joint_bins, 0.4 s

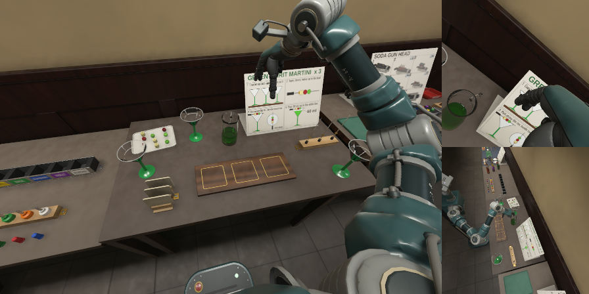R joints 79 57 -45 103 -113 96 -146, 565 -266 1161, 0 0 -100, 100 0 0, 96, tips 15 -12 123, 23 106 124, 6 106 125, -10 40 66, -21 39 60. Torso joints 697. Base. Head -13 49. Camera 128 -22 1415, 63 -14 -76, -22 -98 0

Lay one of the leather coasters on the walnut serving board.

127 128 128 125 128 126 126 255 128 128 128 128 128 128 128 128 128 128 128 128 128 128 128 128 79 162 124 128 128
